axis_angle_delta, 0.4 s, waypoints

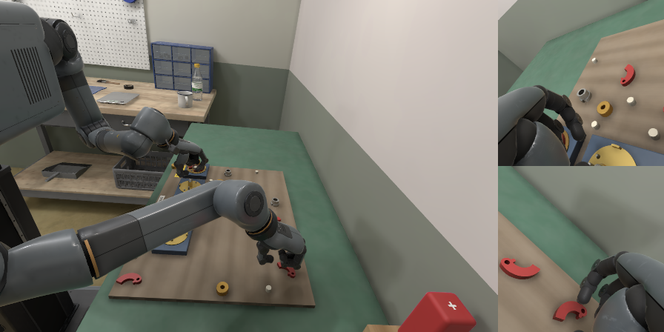R 689 -149 49, 1 0 -100, 100 9 1, 16, tips 17 24 108, 26 69 109, 6 44 75, -13 40 66. L 441 159 78, 3 4 -100, -67 -74 -5, 12, tips 17 -26 107, 26 -65 109, 6 -43 71, -13 -40 63. Base. Camera 558 -513 512, 8 86 -51, 99 -4 10

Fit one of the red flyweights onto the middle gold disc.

right position: 3.4 -0.1 -1.8; rotation: -0.06 -0.36 -0.93 2.6; thumb: 0.0 0.0 0.0; index: 0.0 0.0 0.0; middle: 0.0 0.0 0.0; ring: 0.0 0.0 0.0
left position: 3.2 3.9 3.0; rotation: -0.02 0.05 -1.00 33.7; gripper: 1.2; thumb: 0.0 0.0 0.0; index: 0.0 0.0 0.0; middle: 0.0 0.0 0.3; ring: 0.0 0.0 0.2
base: 0.0 0.0 0.0
